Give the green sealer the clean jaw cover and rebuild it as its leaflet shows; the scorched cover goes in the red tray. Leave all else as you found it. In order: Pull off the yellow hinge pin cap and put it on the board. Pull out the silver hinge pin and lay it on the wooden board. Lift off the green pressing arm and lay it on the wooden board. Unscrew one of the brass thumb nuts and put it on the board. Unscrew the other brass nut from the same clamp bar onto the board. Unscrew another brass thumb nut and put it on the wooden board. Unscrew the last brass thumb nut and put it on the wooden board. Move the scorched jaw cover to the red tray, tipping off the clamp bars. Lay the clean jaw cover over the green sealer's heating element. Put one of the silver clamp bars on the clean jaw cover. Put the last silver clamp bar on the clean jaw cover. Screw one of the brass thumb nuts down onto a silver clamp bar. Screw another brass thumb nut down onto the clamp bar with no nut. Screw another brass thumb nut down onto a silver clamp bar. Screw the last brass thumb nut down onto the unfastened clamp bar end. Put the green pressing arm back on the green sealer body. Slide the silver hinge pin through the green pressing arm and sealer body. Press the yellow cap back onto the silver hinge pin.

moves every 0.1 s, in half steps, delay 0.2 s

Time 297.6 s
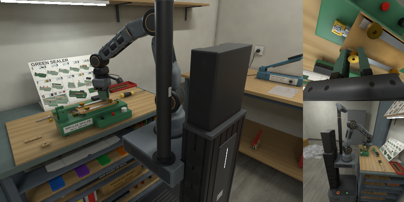C522 R438587478500600500482500402022e507496449

R500500500500492500500
R500500500500450500500
R500500500500406500500
R500500500500388500500
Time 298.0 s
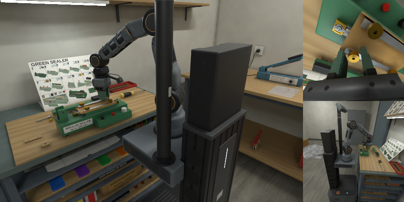C522 R438586478500600500490500400031e507496449

R500500500500384500500
R500500500500384500500
R500500500500384500500
R500500500500382500500
